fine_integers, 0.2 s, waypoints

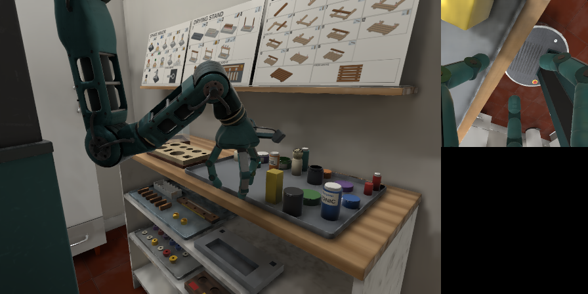R 245 -248 55, 0 0 -100, -97 24 0, 70, tips 0 -43 153, 37 21 152, -38 22 152. Camera -217 -525 287, 79 55 -25, 57 -82 -1
24479,-24771,5541,19403,-24668,-56,7007,0,-4346,15268,3724,2150,15241,-3771,2177,15234

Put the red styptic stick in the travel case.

24483,-24780,3135,19388,-24688,35,7044,0,-4281,15224,3728,2125,15248,-3805,2155,15316
